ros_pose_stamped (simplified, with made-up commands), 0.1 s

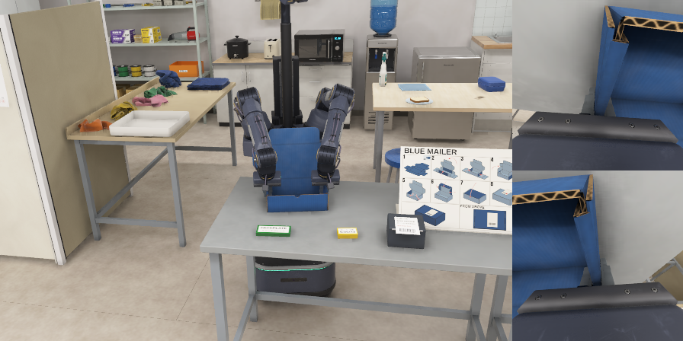R 538 -117 30, -44 0 -90, 0 -100 0, 10. L 540 118 25, -42 0 -91, 0 -100 0, 10. Base. Camera 2372 -107 912, -92 -3 -39, -1 100 -5
right_pose: {position: {x: 0.5380, y: -0.1168, z: 0.0300}, orientation: {x: 0.974, y: 0.000, z: -0.228, w: 0.001}}
right_gripper: {position: 0.0098}
left_pose: {position: {x: 0.5399, y: 0.1181, z: 0.0247}, orientation: {x: 0.977, y: 0.001, z: -0.214, w: 0.001}}
left_gripper: {position: 0.0095}
base: {forward: 0.0000, left: 0.0000, turn_left: 0.000}

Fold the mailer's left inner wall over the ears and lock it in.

right_pose: {position: {x: 0.5338, y: -0.1174, z: 0.0124}, orientation: {x: 0.970, y: 0.000, z: -0.242, w: 0.001}}
right_gripper: {position: 0.0095}
left_pose: {position: {x: 0.5344, y: 0.1188, z: 0.0159}, orientation: {x: 0.970, y: 0.002, z: -0.242, w: 0.000}}
left_gripper: {position: 0.0089}
